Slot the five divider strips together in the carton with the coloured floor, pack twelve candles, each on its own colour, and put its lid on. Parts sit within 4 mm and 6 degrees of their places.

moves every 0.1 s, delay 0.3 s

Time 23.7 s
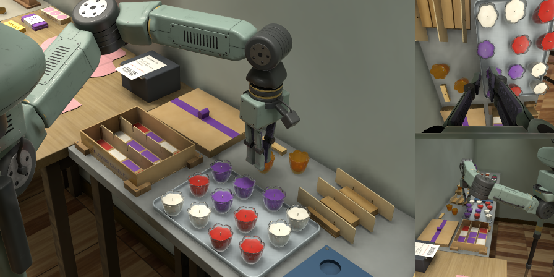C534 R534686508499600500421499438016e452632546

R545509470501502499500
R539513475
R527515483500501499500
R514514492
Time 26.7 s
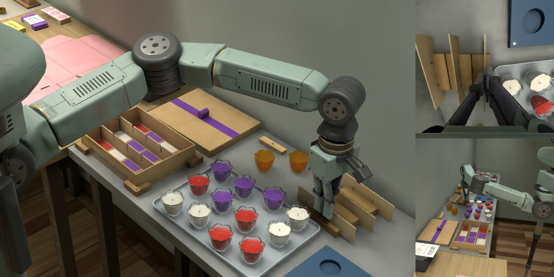C534 R561699491500600500420500441001e478641527

R467472521500484500500
R456485528499480500500
R453492530499480501500
R452495531499479501500
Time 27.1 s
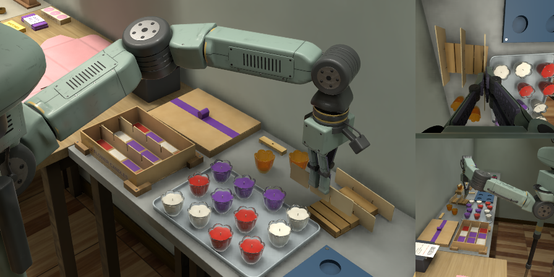C534 R553684495501600500429501430001e470632532

R453497530500479501500e454495528
R452499531500479501500e455507529
R452499531500479501500e453509527
R451500532499479501500
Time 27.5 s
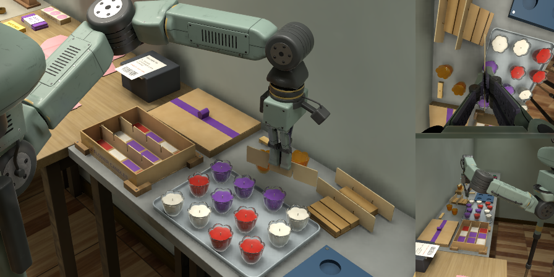C534 R534681507501600500452501412001e451628545

R451500531499479501500
R452500530500479501500
R453501530500480501500
R452501531500480501500
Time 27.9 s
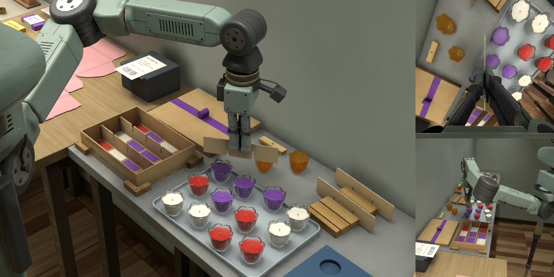C534 R511681522501600500484500401001e429629554

R452501531499479501500
R452500531500479501500
R453501530500479501500
R452501530500479501500
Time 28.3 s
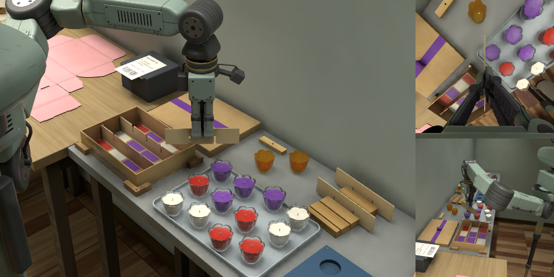C534 R491681534501600500513500401001e406628557

R453502530500480500500
R453503531500480500500
R453505531500480501500
R455508529500480501500e458508484
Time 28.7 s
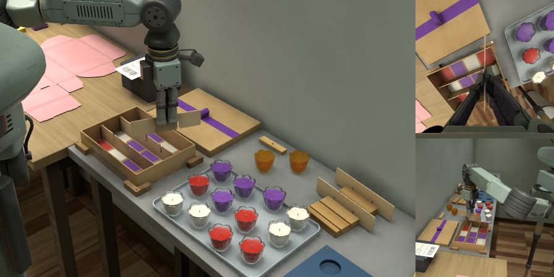C534 R474682545501600500538500408001e384629553

R461511524500482501500
R472513517500487501500
R487513509500493500500
R497510503
